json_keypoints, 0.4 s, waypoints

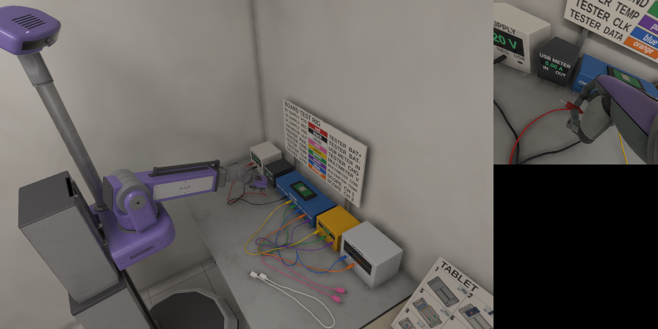R 638 102 72, 5 28 -96, 97 -23 -2, 0, tips 18 37 105, 20 55 103, 7 33 70, -8 28 64, -17 31 56. Base. Camera 27 -977 1098, 38 73 -57, 84 -53 -12
{"arm": {"points": [631.4, 68.8, 187.2, 627.8, 104.2, 72.2, 647.3, 99.6, 71.9], "thumb": [18.3, 36.8, 105.0], "index": [19.6, 55.5, 103.2], "middle": [7.0, 32.9, 70.2], "ring": [-8.3, 27.8, 64.4], "little": [-17.1, 30.7, 56.2]}, "base": [0.0, 0.0, 0.000]}

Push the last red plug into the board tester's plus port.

{"arm": {"points": [626.7, 54.2, 187.4, 643.0, 84.0, 71.8, 656.8, 68.8, 71.7], "thumb": [20.5, 57.7, 89.3], "index": [23.4, 36.4, 87.1], "middle": [6.9, 33.0, 70.2], "ring": [-8.6, 27.9, 63.2], "little": [-16.6, 30.6, 56.6]}, "base": [0.1, 0.0, 0.000]}
